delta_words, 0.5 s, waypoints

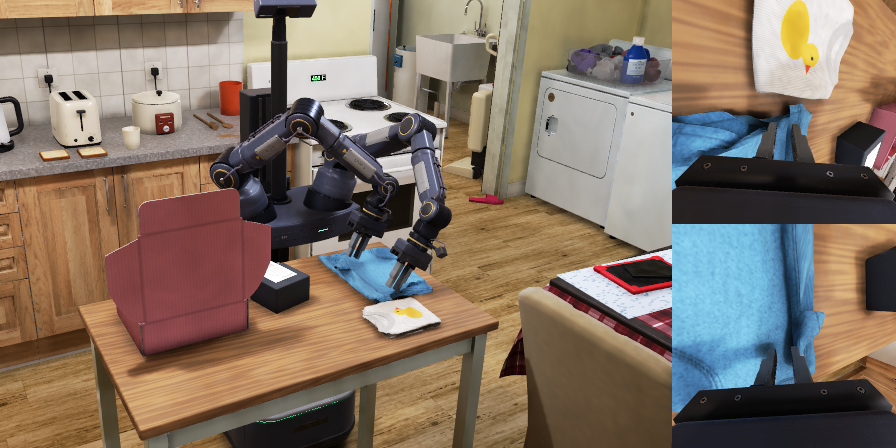R 81 902 1944, -39 90 -22, -78 -44 -44, 20. L 187 906 1756, -48 84 -27, -73 -55 -41, 20. Base. Camera 943, 1 38 92, 100 -3 0

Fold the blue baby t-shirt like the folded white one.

R right 35 up 25 away 26 tipaway 5 tipright 9 L right 35 up 22 away 21 tipaway 7 tipright 12 B500500500
